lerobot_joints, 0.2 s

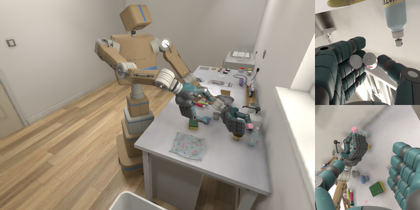R joints 78 -3 31 52 -71 98, 738 195 308, 20 75 -63, 29 -66 -69, 99, tips 0 -64 180, 43 61 183, 14 61 183, -14 61 183, -43 61 183. L joints 25 31 52 -27 21 -50, 777 474 148, 100 -9 1, 8 96 27, 22, tips 0 33 181, 43 -14 184, 14 -14 184, -14 -14 184, -43 -14 184. Torso joints 508. Camera 1334 -272 750, -81 29 -51, 34 94 0
{"right_j1.pos": 78.2, "right_j2.pos": -3.2, "right_j3.pos": 31.2, "right_j4.pos": 52.3, "right_j5.pos": -70.7, "right_j6.pos": 98.5, "right_grip.pos": 63, "right_thumb_x.pos": 0.0, "right_thumb_y.pos": -63.7, "right_thumb_z.pos": 179.9, "right_index_x.pos": 42.7, "right_index_y.pos": 60.9, "right_index_z.pos": 183.4, "right_middle_x.pos": 14.2, "right_middle_y.pos": 60.9, "right_middle_z.pos": 183.4, "right_ring_x.pos": -14.2, "right_ring_y.pos": 60.9, "right_ring_z.pos": 183.4, "right_little_x.pos": -42.7, "right_little_y.pos": 60.9, "right_little_z.pos": 183.4, "left_j1.pos": 24.7, "left_j2.pos": 31.2, "left_j3.pos": 51.6, "left_j4.pos": -26.9, "left_j5.pos": 20.7, "left_j6.pos": -49.8, "left_grip.pos": 14, "left_thumb_x.pos": 0.0, "left_thumb_y.pos": 33.5, "left_thumb_z.pos": 181.4, "left_index_x.pos": 42.7, "left_index_y.pos": -14.0, "left_index_z.pos": 184.0, "left_middle_x.pos": 14.2, "left_middle_y.pos": -14.0, "left_middle_z.pos": 184.0, "left_ring_x.pos": -14.2, "left_ring_y.pos": -14.1, "left_ring_z.pos": 184.1, "left_little_x.pos": -42.7, "left_little_y.pos": -14.0, "left_little_z.pos": 184.0, "t1.pos": 508.2}

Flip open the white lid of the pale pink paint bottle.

{"right_j1.pos": 78.2, "right_j2.pos": -3.2, "right_j3.pos": 31.3, "right_j4.pos": 52.3, "right_j5.pos": -70.7, "right_j6.pos": 98.5, "right_grip.pos": 63, "right_thumb_x.pos": 0.0, "right_thumb_y.pos": -63.9, "right_thumb_z.pos": 180.2, "right_index_x.pos": 42.7, "right_index_y.pos": 61.3, "right_index_z.pos": 183.6, "right_middle_x.pos": 14.2, "right_middle_y.pos": 61.3, "right_middle_z.pos": 183.6, "right_ring_x.pos": -14.2, "right_ring_y.pos": 61.3, "right_ring_z.pos": 183.6, "right_little_x.pos": -42.7, "right_little_y.pos": 61.3, "right_little_z.pos": 183.6, "left_j1.pos": 24.7, "left_j2.pos": 31.2, "left_j3.pos": 51.6, "left_j4.pos": -26.9, "left_j5.pos": 20.7, "left_j6.pos": -49.8, "left_grip.pos": 4, "left_thumb_x.pos": 0.0, "left_thumb_y.pos": 26.9, "left_thumb_z.pos": 179.5, "left_index_x.pos": 42.7, "left_index_y.pos": -11.7, "left_index_z.pos": 182.9, "left_middle_x.pos": 14.2, "left_middle_y.pos": -11.1, "left_middle_z.pos": 182.9, "left_ring_x.pos": -14.2, "left_ring_y.pos": -11.8, "left_ring_z.pos": 183.0, "left_little_x.pos": -42.7, "left_little_y.pos": -11.7, "left_little_z.pos": 182.9, "t1.pos": 508.2}
